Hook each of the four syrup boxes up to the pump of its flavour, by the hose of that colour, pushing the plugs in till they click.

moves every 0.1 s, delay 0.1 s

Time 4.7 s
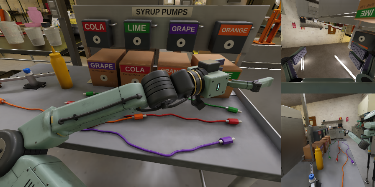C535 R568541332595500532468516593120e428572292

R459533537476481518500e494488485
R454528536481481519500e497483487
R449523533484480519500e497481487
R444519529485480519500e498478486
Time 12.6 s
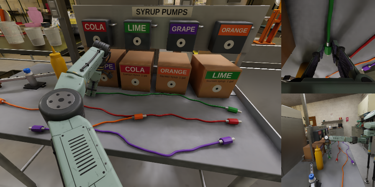C535 R432602399463593494516500401024e450559313

R503475500499505500500
R504469499499511500500
R508467499499515500500
R510467498498518500500
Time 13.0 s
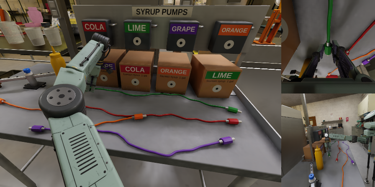C535 R433592399463593496508499400024e452555313

R512469498498518500500e502481492
R513468498498519500500
R514468497498519500500
R514469497498519500500
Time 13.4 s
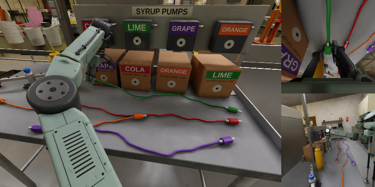C535 R438578398462593504480496402024e452547309

R514469498498519501500
R514469498498518501500
R515469498498518501500e506484494
R515470497498518501500e506483494
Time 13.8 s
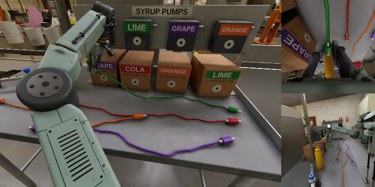C535 R444564397464592512454493412024e453541307

R515469497498519501500
R514470497498519501500
R515470497499519501500
R516472496499519502500
